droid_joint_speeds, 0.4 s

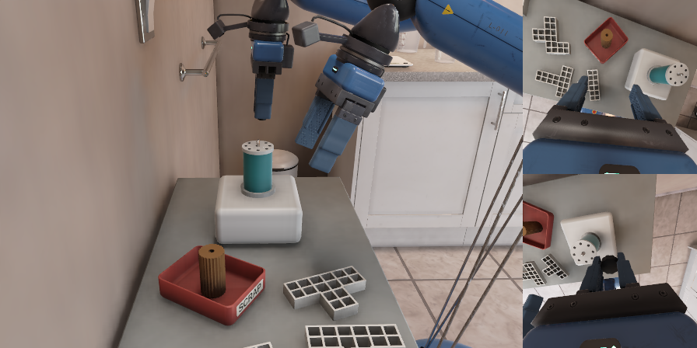R joints -32 32 74 -2 -102 -167, 549 70 212, 6 1 -100, 31 -95 1, 28. L joints 1 -12 128 -8 -93 -159, 427 252 214, 38 15 -91, 40 -92 1, 76. Torso joints 831. Base. Camera 354 809 428, 23 -88 -41, -97 -26 1

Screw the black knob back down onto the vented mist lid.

[-0.16, 0.27, -0.56, 0.07, 0.16, -0.06, 1.00, 0.34, -0.13, 0.14, 0.02, -0.13, -0.01, 0.20, 0.000, 0.000, 0.000, 0.000]
